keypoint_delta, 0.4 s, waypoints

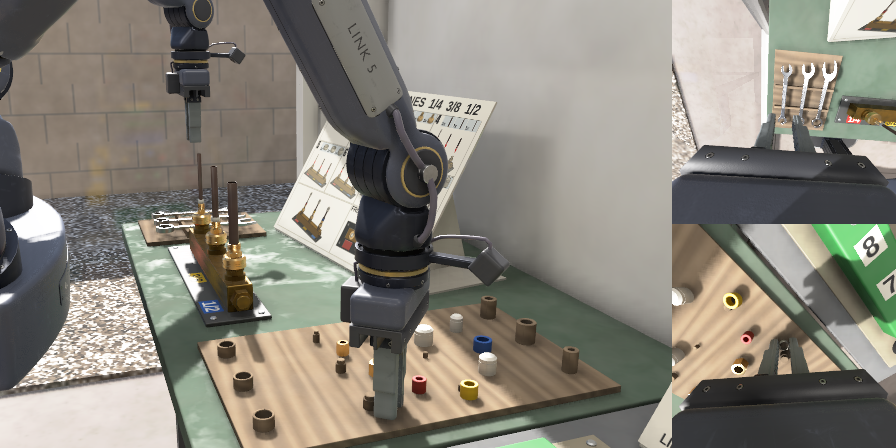R 53 331 607, 0 100 0, -33 0 -95, 15. L -263 181 1325, 0 100 0, 35 0 -94, 24. Base. Camera 1131, 0 26 97, 100 -1 0

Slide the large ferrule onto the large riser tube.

R491455515497499496502499505 L500500500 B500500500
